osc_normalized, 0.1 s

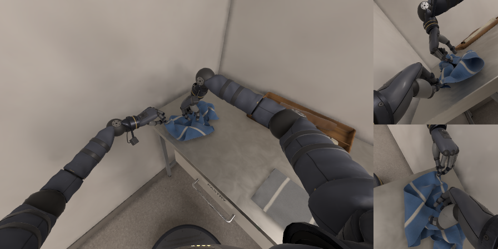R 605 -113 926, -14 -28 -95, 44 84 -32, 15, tips 15 26 124, 15 68 125, 6 44 74, -10 40 66, -21 39 60. L 630 30 901, 30 -56 -77, -37 68 -63, 0, tips 13 -46 123, 22 -51 126, 3 -48 124, -13 -47 122, -27 -49 109. Base. Head -8 49. Camera 127 -11 1438, 65 -10 -75, -15 -99 0

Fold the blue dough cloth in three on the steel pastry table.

[-0.002, 0.004, -0.031, 0.000, 0.000, 0.000, 0.68, 0.000, 0.000, 0.000, 0.000, 0.000, 0.000, 0.000, 0.000, 0.000, 0.000, 0.000, 0.000, 0.000, 0.000, 0.000, 0.000, 0.000, 0.000, 0.000, 0.000, 0.000, 1.00, 0.000, 0.000, 0.000, 0.000, 0.000, 0.000, 0.000, 0.000, 0.000, 0.000, 0.000, 0.000, 0.000, 0.000, 0.000, 0.000, 0.000, 0.000, 0.000, 0.000]
